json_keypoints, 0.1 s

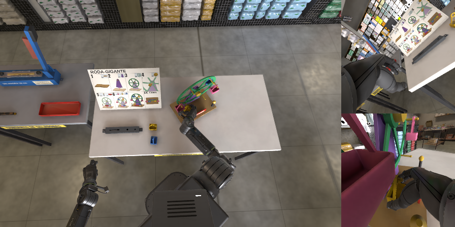R 431 -468 66, 68 -15 -71, -20 -98 2, 55, tips 12 5 105, 20 73 105, 6 73 106, -8 34 54, -18 32 49. L 497 178 161, 37 -10 -93, -78 51 -36, 28, tips 13 -19 104, 20 -59 105, 5 -60 105, -8 -34 55, -18 -32 50. Base. Camera 158 -58 1228, 26 -25 -93, -67 -74 1
{"right": {"points": [349.0, -449.6, 152.1, 438.6, -431.1, 65.8, 423.3, -504.9, 66.9], "thumb": [12.1, 4.9, 104.9], "index": [20.4, 72.7, 105.4], "middle": [5.6, 73.2, 105.7], "ring": [-8.2, 33.5, 54.4], "little": [-18.0, 32.4, 49.4]}, "left": {"points": [452.8, 189.8, 272.3, 477.9, 190.8, 152.5, 515.3, 166.0, 169.8], "thumb": [12.5, -18.9, 104.4], "index": [19.8, -59.3, 105.3], "middle": [5.1, -59.7, 105.1], "ring": [-8.4, -33.6, 55.3], "little": [-17.7, -32.2, 49.6]}, "base": [0.0, 0.0, 0.000]}

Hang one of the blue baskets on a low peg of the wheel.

{"right": {"points": [340.6, -447.7, 161.4, 430.4, -429.3, 75.2, 414.9, -503.2, 76.4], "thumb": [12.2, 5.2, 104.8], "index": [20.4, 72.9, 105.4], "ring": [-8.2, 33.6, 55.1], "little": [-17.8, 32.4, 49.6]}, "left": {"points": [453.0, 189.6, 272.3, 478.2, 190.6, 152.6, 515.3, 166.0, 169.7], "thumb": [12.6, -18.8, 104.4], "index": [19.7, -58.9, 105.3], "ring": [-8.5, -34.1, 55.4], "little": [-18.2, -32.4, 49.3]}}
